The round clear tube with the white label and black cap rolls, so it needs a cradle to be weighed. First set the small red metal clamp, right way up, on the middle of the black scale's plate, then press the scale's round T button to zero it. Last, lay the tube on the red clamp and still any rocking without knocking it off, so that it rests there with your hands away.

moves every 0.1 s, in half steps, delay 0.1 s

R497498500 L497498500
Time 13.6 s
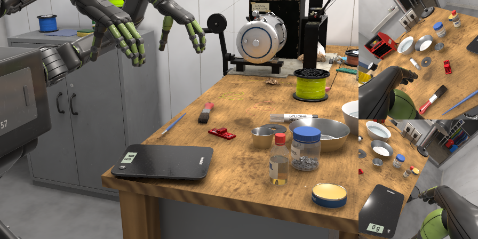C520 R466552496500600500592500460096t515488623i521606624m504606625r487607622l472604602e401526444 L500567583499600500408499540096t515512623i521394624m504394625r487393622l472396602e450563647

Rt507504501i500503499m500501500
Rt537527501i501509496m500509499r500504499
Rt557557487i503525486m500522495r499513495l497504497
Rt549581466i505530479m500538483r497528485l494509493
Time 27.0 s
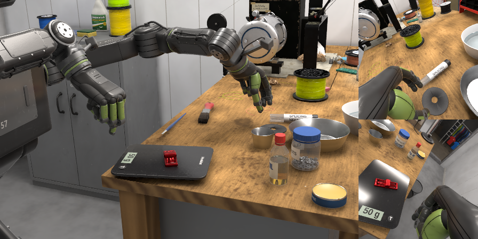C520 R462591486500600500592500460000t521544580i518547624m506544574r490540566l478539560e401545428 L558603555527595487459499409043t515482624i524424625m506424625r490460566l479461560e478562592

R502560522 L548514541498474491500
R499544511 L534512527499482493500
R497526505 L517508512501490494500
R497514500 L504506505500494497500
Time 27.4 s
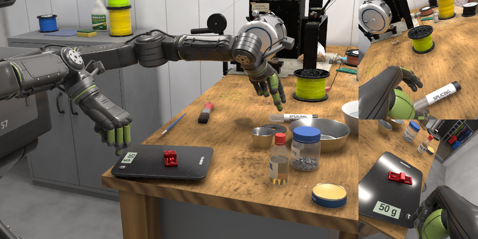C520 R463606491500600500592500460000t521544580i518547624m506544574r490540566l478539560e407550431 L570607565535593491477499403043t515482624i524424625m506424625r490460566l479461560e479567581

L498502501
hold
hold
R497498500
hold
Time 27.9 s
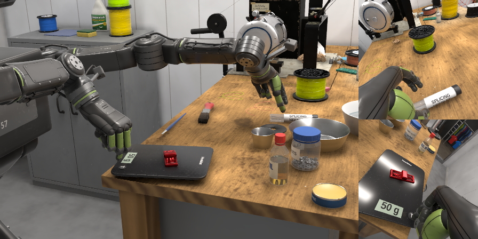C520 R463608491500600500592500460000t521544580i518547624m506544574r490540566l478539560e408551431 L571608566536593492480500402043t515482624i524424625m506424625r490460566l479461560e479568578

hold
L493496498
hold
hold
hold
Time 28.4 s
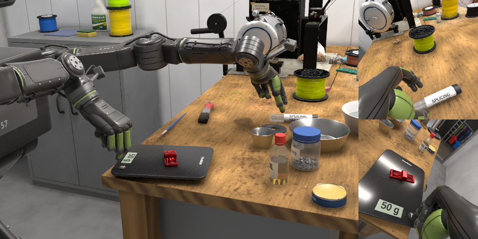C520 R462608491500600500592500460000t521544580i518547624m506544574r490540566l478539560e408551431 L571608566536593492480500402043t515482624i524424625m506424625r490460566l479461560e479568579

R502506493 L493514501
R508516488 L490530500502500499500t500495500i500505500m500505500
R505520491 L491536502
R500516497 L496532501t500495500i500505500m500505500e499510506
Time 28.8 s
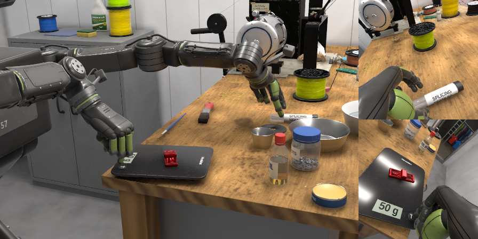C520 R464610490500600500592500460000t521544580i518547624m506544574r490540566l478539560e408553430 L570613566537593493480500402038t515480625i524427625m506427625r490460566l479461560e479569581

R497510500 L497524500t500496500i500505500m500505500
R497502500 L496514498t500496500i500505500m500505500
R497486500i499502501 Lt500496500i500505500m500505500
R497470500 Lt500495500i500506500m500505500
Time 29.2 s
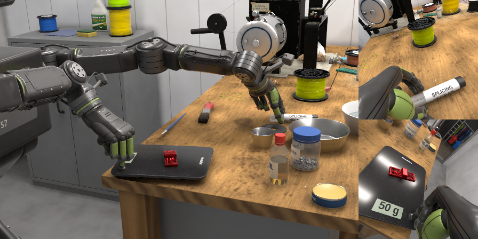C520 R464611490500600500592500460000t521544580i518547624m506544574r490540566l478539560e408554430 L570617566537593493480501402027t515475625i524433626m507432625r490460566l479461560e479571582

R497464500 Lt500495500i500506500m500505500
R499468498 L498502497t499500500i500501500m500505500
R499480498 Lm500505500
Lt500494499i499504499m499501500
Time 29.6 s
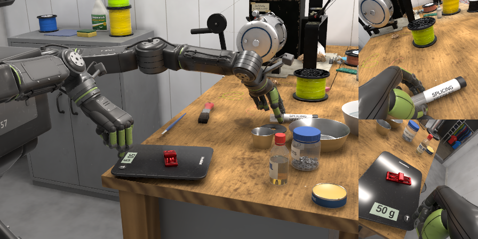C520 R464605490500600500592500460000t521544580i517548625m506544574r490540566l478539560e407551430 L570617567537593493480501402022t515474625i524436626m507437625r490460566l479461560e479571582

R498498501 Lt501489498i499506499m499502499r500500498l500499498
Lt501485496i499508498m499504498r500500497l501500497
L496502498r500500497l501500497
Lr500500497l501500497
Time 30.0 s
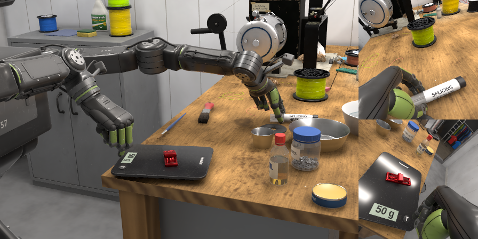C520 R464605490500600500592500460000t521544580i517548625m506544574r490540566l478539560e407550430 L570617566537593493480501402020t515472625i524437626m506436625r490460564l479461557e479571582

Lr500500497
Lr500500497l500500498
R496498498 Lr500500497l500500498
R498498497
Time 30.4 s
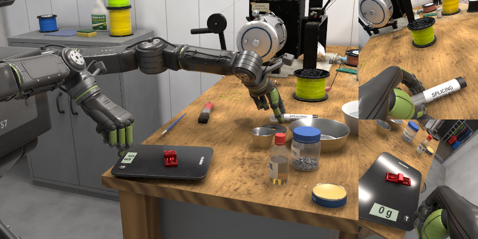C520 R464605490500600500592500460000t521544580i517548625m506544574r490540566l478539560e407550430 L570617566537593493480501402020t515472624i524437626m506437625r490460561l479461554e479571582

R498498497 Lr500499497l500499498
hold
hold
Lr500499499l500499499
R497490500 L496488498
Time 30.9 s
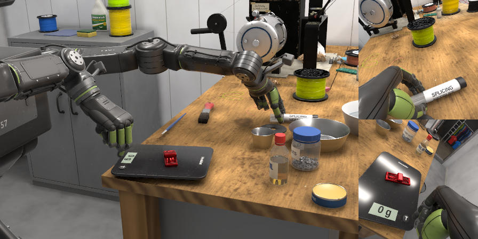C520 R464605489500600500592500460000t521544580i517548625m506544574r490540566l478539560e407550430 L570617566537593493480501402020t515472624i524437626m506437625r490459557l479460552e479571582

R496478495 L495462497
R492466483 L489440493499514498500t502489498r499499499l500499499
R483462462 L478436489499534498500t502491498i499507498m500503499
R476462450 L469440484500548500500t502490498
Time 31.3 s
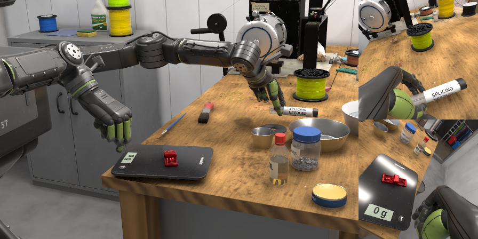C520 R463600487500600500592500460000t521544580i517548625m506544574r490540566l478539560e404549429 L569609565536593490472500404020t515472625i524437626m506437625r490458556l478458551e479568585

R474466444 L460448473500554500500t502490498r500499500e485470581
R474470439 L454458465500556500500
R474474436 L450466460500556500500
R476478445e445502472 L451468457500554500500t502489497m500504499
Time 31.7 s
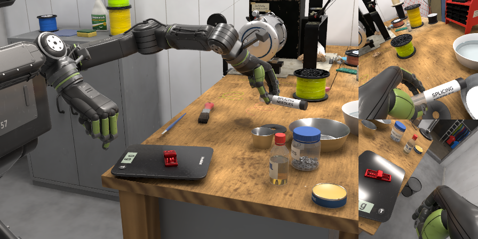C520 R457593474500600500592500460000t521544580i517548625m506544574r490540566l478539560e393549421 L560599558529593476437500422020t515472625i524437626m506437625r490457556l478458551e476561604

R483484460 L451474457500554500500t502490497m500503499
R488490476 L450478460499554498500
L450482460500554500500l500500501e484498538
L449484459500556500500t501489498i498507498
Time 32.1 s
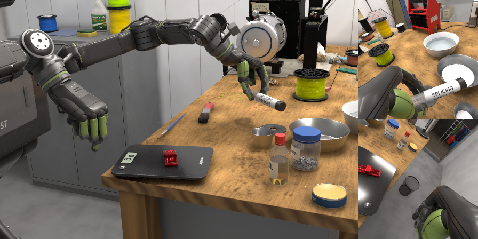C520 R454590466500600500592500460000t521544580i517548625m506544574r490540566l478539560e383550416 L549594549518592467411501454020t515472624i524437626m506437625r490457556l478458551e473561615

R498498501 L448486457500556500500t501490498
L448488454500554500500t502489498l501500500
L448488454500554500500t502490498
L448492454500554500500
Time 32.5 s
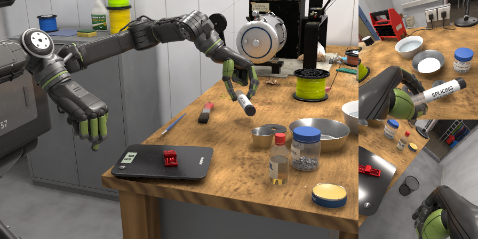C520 R454590467500600500592500460000t521544580i517548625m506544574r490540566l478539560e383550416 L537592539503593462400501494020t515472625i524437626m506437625r490457556l478458551e471561620

L448494454500554500500t502489497
L448496454500556500500t502490498e503504495
L447498453500556500500e505504491
L447500453500554500500t501489497e511508481
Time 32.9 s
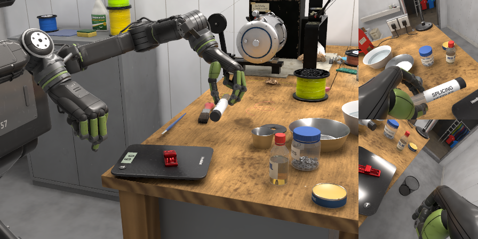C520 R454590467500600500592500460000t521544580i517548625m506544574r490540566l478539560e383550416 L526591529487593464406501535020t515472625i524437626m506437625r490457556l478458551e471563620

L447502453500554500500t501490498e513512477
L447506453500556500500e515514470
L447510453500556500500
L447512453500554500500
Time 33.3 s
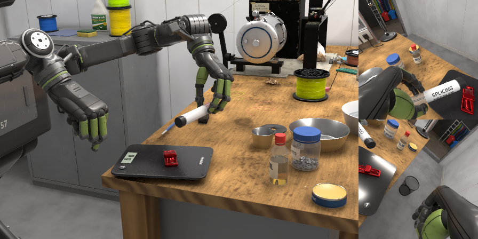C520 R454590467500600500592500460000t521544580i517548625m506544574r490540566l478539560e383550416 L514592519474593472428501570020t515472625i524437626m506437625r490457556l478458551e473565616

L448518454500554500500
L454524458502554499500
L460528463502550499500
L469530474500540500500
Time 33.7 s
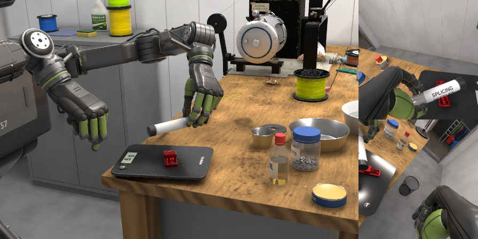C520 R454590467500600500592500460000t521544580i517548625m506544574r490540566l478539560e383550417 L503597510466593485462500592020t515472625i524437626m506437625r490457556l478458551e477570606

L480530485500530500500
L489522493500520500500
L496512498500512500500
L498504501500506500500
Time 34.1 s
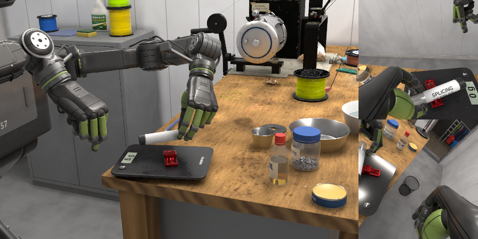C520 R454590466500600500592500460000t521544580i517548625m506544574r490540566l478539560e383550417 L499603507463593493481500598020t515472625i524437626m506437625r490457556l478458551e479574599

L498500501
hold
L498498501
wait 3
L500498503e500492500
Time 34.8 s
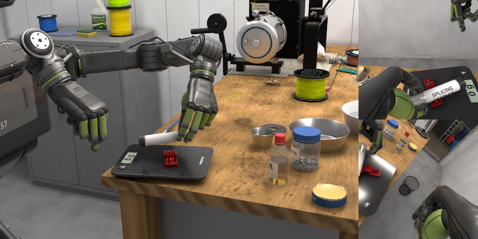C520 R454590466500600500592500460000t521544580i517548625m506544574r490540566l478539560e383550416 L500604507463593493483500599020t515472625i524437626m506437625r490457556l478458551e479575598

hold
L500496503
hold
L498498501
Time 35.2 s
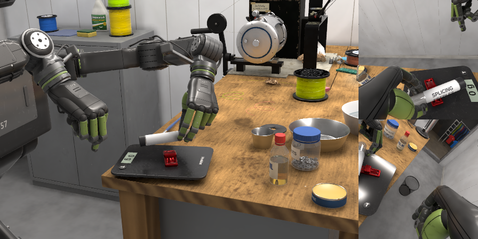C520 R454590466500600500592500460000t521544580i517548625m506544574r490540566l478539560e383550416 L500603507463593493483500599020t515472625i524437626m506437625r490457556l478458551e479574598

L500500500500502500500
L502512496500506500500
L504524489500510500500
L503526490502508499500
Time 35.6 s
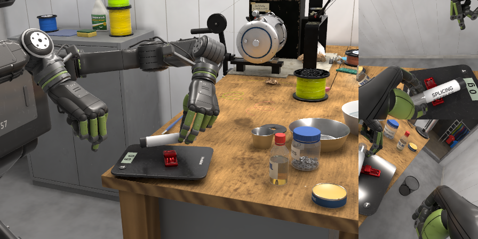C520 R454590467500600500592500460000t521544580i517548625m506544574r490540566l478539560e383550416 L500606506463593494486500599020t515472625i524437626m506437625r490457556l478458551e479574597

L500520497t501492498i499505498m500502499
L498512501t501497500i500502500m500501500
L498504501t500501500i500499500m500499500
Lt500503500i500497500m500497500
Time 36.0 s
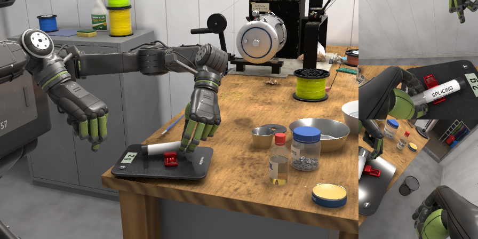C520 R454590466500600500592500460000t521544580i517548625m506544574r490540566l478539560e383550416 L501610505463593496488500599021t515473625i524437626m506436625r490457556l478458551e479577595

Lt500505500i500495500m500495500
Lt500508499i500490499m500491500r500502504l500500502
Lt500505499i500492499m500493500r500501504l501502505
Li500496500m500496500r500500504l500501503
